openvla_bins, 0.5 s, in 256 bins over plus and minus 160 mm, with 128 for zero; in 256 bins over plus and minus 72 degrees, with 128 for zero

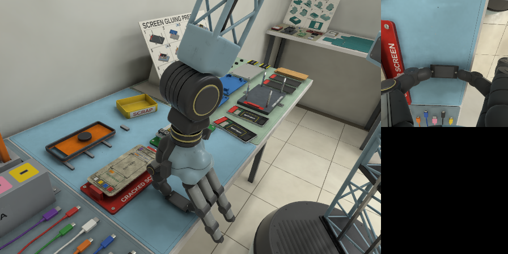R -26 166 592, -10 82 56, 82 39 -43, 51, tips 0 -38 162, 30 114 166, 0 36 164, -30 118 163. Camera 1285, 10 -82 -56

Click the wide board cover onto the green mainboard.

129 123 124 128 128 128 86 128 127 128 128 132 124 128 128 128 128 131 125
